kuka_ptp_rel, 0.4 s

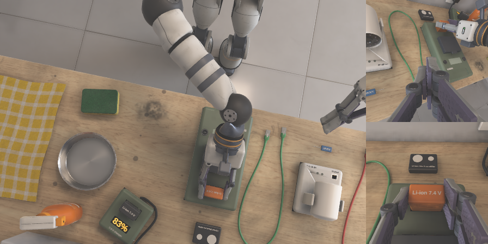R joints 125 -9 65 50 78 57 69, 653 50 74, 77 1 -64, 1 -100 0, 46. L joints 170 -10 -47 107 81 -81 99, 455 265 178, 59 -54 -60, -32 -84 44, 0. Torso joints 416. Camera 632 -33 990, -14 -3 -99, -21 98 0

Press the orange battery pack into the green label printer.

R: PTP_REL {A1 -0.14, A2 0.00, A3 -0.37, A4 0.28, A5 -0.66, A6 -0.43, A7 0.76}
R: GRIP(36.3)
L: PTP_REL {A1 -0.20, A2 0.08, A3 0.09, A4 -0.04, A5 0.08, A6 0.11, A7 -0.08}
L: GRIP(0.1)
